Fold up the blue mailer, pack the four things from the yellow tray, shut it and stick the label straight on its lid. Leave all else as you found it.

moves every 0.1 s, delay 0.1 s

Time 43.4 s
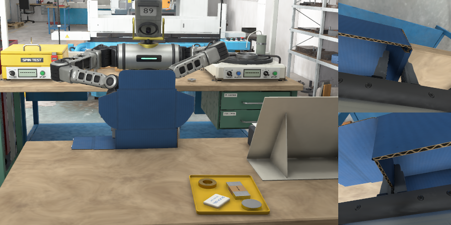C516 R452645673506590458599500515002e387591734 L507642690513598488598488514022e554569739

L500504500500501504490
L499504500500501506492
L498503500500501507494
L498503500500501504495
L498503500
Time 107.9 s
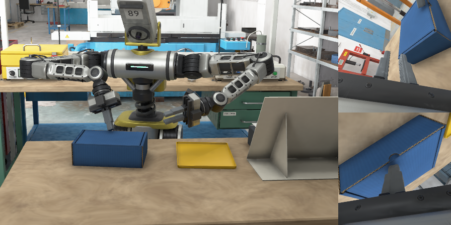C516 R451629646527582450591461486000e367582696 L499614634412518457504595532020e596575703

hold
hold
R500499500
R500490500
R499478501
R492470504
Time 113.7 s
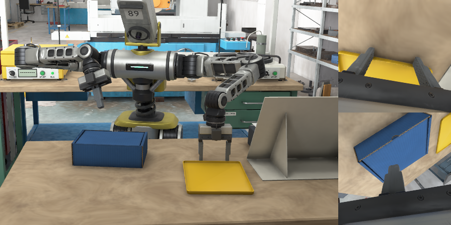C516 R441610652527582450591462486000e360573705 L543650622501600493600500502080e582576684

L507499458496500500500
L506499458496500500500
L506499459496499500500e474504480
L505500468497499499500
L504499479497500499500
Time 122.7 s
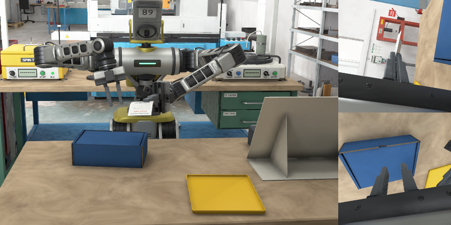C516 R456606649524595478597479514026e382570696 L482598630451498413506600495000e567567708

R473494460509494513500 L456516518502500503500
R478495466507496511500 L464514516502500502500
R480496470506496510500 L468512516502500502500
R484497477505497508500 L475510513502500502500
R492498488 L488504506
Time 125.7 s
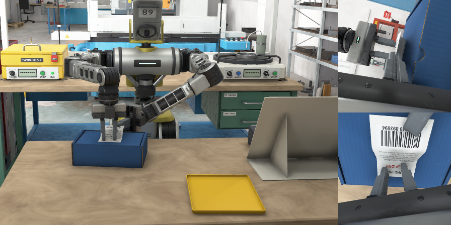C516 R452631623500600500597500524026e413579684 L456624640451500413500600500000e544586698

hold
R500505500 L500499501499500500513
hold
hold
L500501499
L501501503
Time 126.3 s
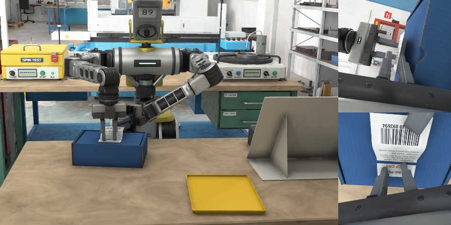C516 R452631623500600499597500524026e413579684 L456624640451500413500600500013e544586698

L503501510
L504500514
L504500516
L506495522
L511486532
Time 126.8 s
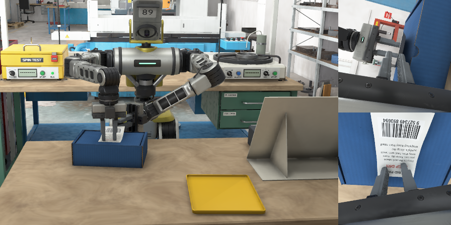C516 R452631623500600499597500524026e413579684 L458624646451500413500600500013e546586698

R500500502 L514480539501500500527
R500490504 L515477541
R500487509 L512481532
R501495516 L505490516
R501507516
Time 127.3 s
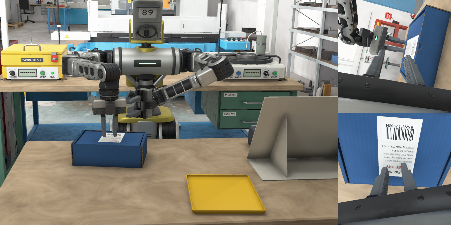C516 R452627626500600500597500524026e411577684 L465614666451501413500600501040e554580700

R500513508
R500511502
hold
R500499501
R500490503
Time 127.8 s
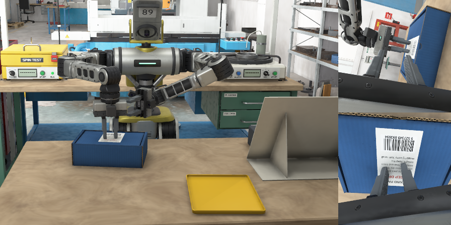C516 R452631629500600500597500524026e407578685 L465614666451500413500600500040e554579700

R501487509
R501494516
R500506515
R500513508
R501512502
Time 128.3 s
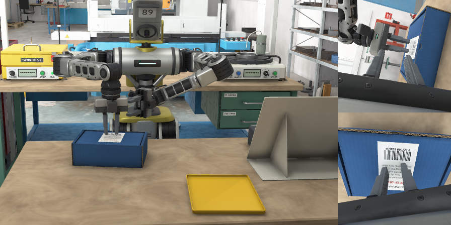C516 R452629635500600500597500524026e402577686 L465614666451500413500600500040e554580700

hold
R500498501e499495501
R500489503 Le497498500
R501486509
R501495518
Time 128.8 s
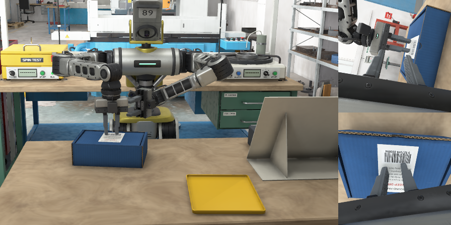C516 R453628636500600500597500524026e401577686 L465614666451500413500600500040e554579700

R501506517
R500513508
R500512502
hold
R500493500500500500514
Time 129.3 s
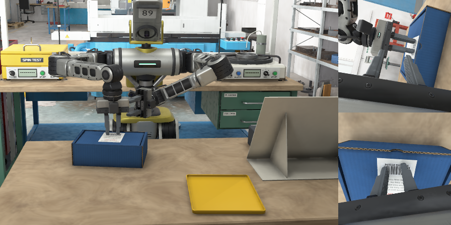C516 R453631641500600500597500524026e398578687 L465614666451500413500600501040e554579700

R500478500
R501462500
R501454500
R500452500
R500451500
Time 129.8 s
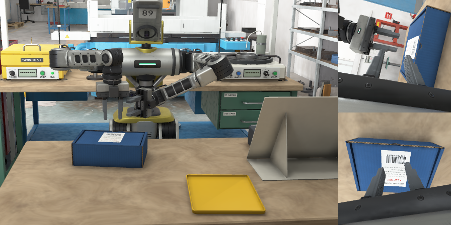C516 R453614641500600500597500524040e399572688 L465614666451500413500600500040e554579700

R500462500
R500482500
hold
hold
hold
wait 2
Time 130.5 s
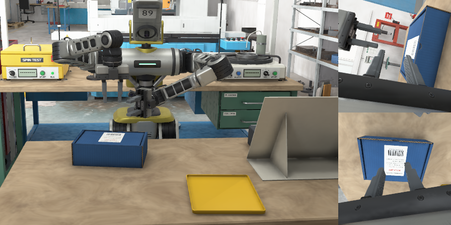C516 R453602641500600500597500524040e402565689 L465614666451500413500600501040e554579700

L500501500
hold
hold
hold
hold
hold
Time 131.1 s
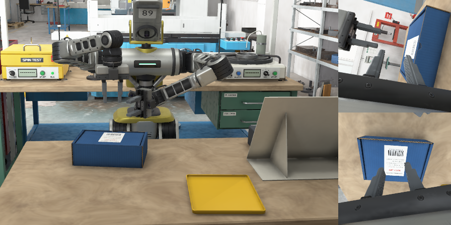C516 R453602641500600500597500524040e402565689 L465614666451500413500600500040e554579700

hold
hold
hold
hold
hold
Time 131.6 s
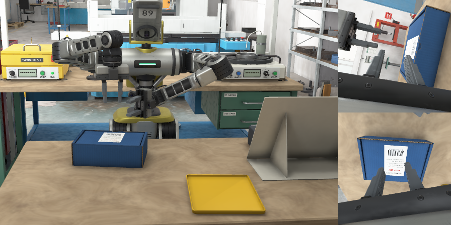C516 R453602641500600500597500524040e402565689 L465614666451500413500600501040e554579700

done
